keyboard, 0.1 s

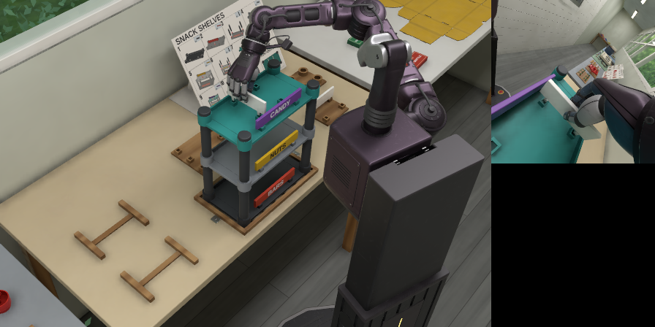R 9 1034 1266, 0 100 -4, -52 -4 -85, 3, tips 13 32 104, 18 49 105, 4 47 105, -10 45 102, -23 45 92. Base. Camera 1405, 0 71 70, 100 -1 0

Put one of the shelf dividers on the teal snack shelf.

> f2 x3
